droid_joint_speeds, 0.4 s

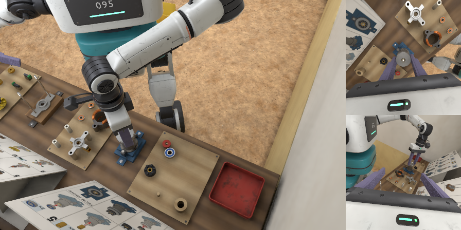R joints -21 59 53 118 -42 91 -57, 304 -285 224, 20 91 -36, 98 -17 11, 128. L joints 114 9 -109 87 -65 78 -3, 450 0 90, 0 0 -100, -96 -28 0, 48. Torso joints 256. Camera 842 119 788, -53 3 -85, 14 99 -6

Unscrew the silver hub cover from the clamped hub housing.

[0.00, 0.00, 0.00, 0.00, 0.00, 0.00, 0.00, 0.00, 0.22, -0.07, -0.28, 0.02, 0.27, -0.22, 1.97, 0.70, -0.002]
